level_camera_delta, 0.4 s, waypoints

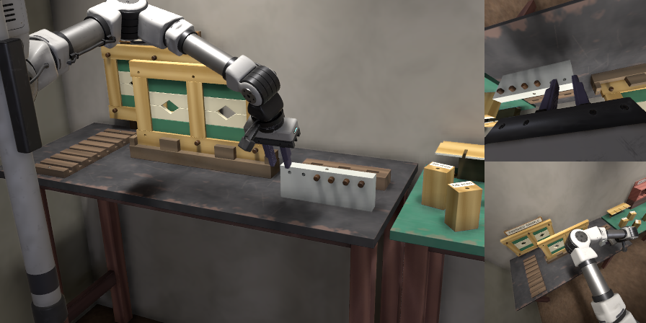R 63 518 1297, 19 90 39, -90 0 44, 26. Base. Camera 630, -2 37 93, 100 4 0

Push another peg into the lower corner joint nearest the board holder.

R561508463501501499500 B500500500
